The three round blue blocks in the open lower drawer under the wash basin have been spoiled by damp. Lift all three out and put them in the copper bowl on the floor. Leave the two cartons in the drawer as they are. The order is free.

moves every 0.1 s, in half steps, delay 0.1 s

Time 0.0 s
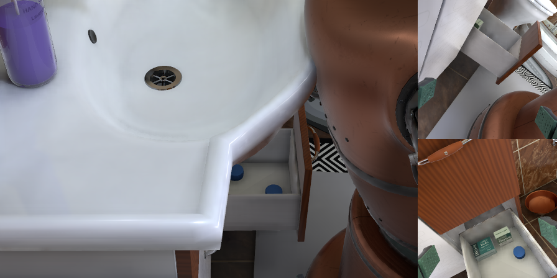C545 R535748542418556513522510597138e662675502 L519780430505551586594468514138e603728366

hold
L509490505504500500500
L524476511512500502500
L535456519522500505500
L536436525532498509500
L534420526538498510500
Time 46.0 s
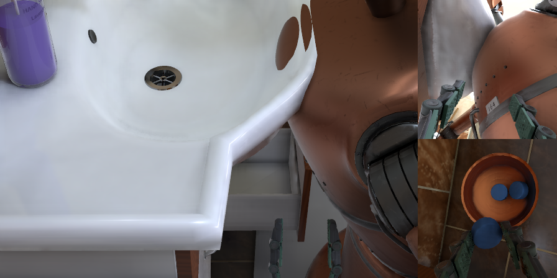C545 R455828608473595514589519542044e521686598 L533721420501418557600496492071e606736352

R493612526520500502500
R491598520518500505500
R496584511516500509500
R498564503
R501546498506500506500
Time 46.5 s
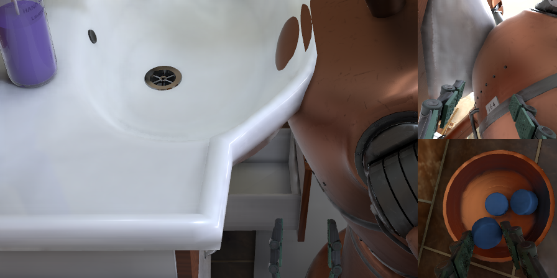C545 R452849613471592525588516544044e518713584 L533721420501418557600496492071e606736352

R501526498
hold
hold
hold
hold
R500498500500500500513
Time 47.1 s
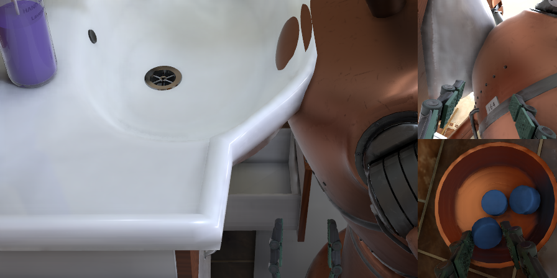C545 R452856613469591527588517544044e520722579 L533721420501418557600496492071e606736352

R500492500
R501474503498500499500
R503452504497500496521
R502424501495500493500
R501402498493500492500
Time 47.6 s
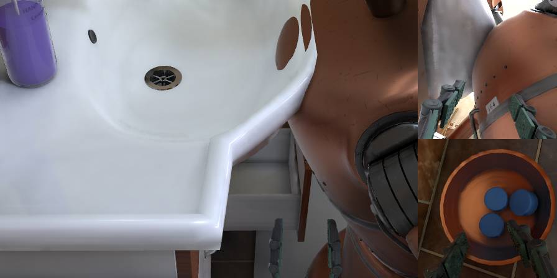C545 R452850613470592527588516544066e520717583 L533721420501418557600496492071e606736352

R502386501491500495500
R500382504494500499500
R497384505496498503500
R494390503500498504500
R495404504500500504500
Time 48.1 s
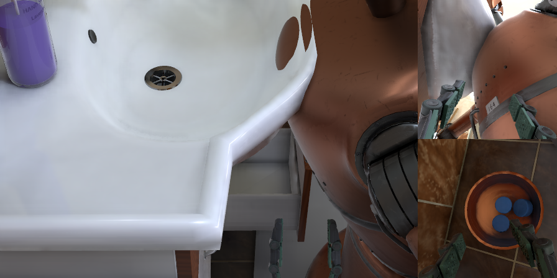C545 R452826613471593523588517544071e520690597 L533721420501418557600496492071e606736352

R496426503500500504500
R499458502
R500482500
hold
hold
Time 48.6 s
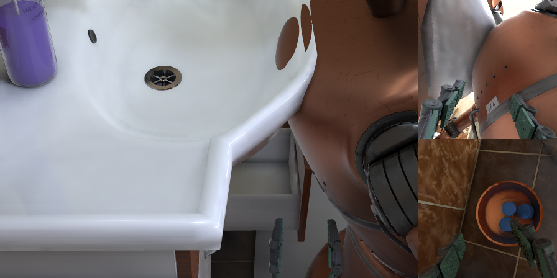C545 R451811614468592523588519544071e524677601 L533721420501418557600496492071e606736352

hold
hold
hold
hold
R500500500
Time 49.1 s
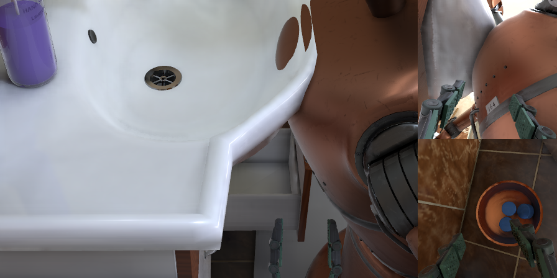C545 R451811614468592523588519544071e523677601 L533721420501418557600496492071e606736352

hold
hold
hold
hold
hold
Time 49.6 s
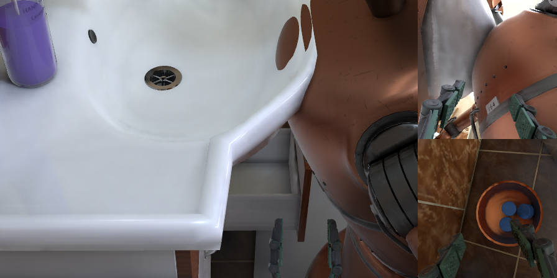C545 R451811614468592523588519544071e523677601 L533721420501418557600496492071e606736352

done
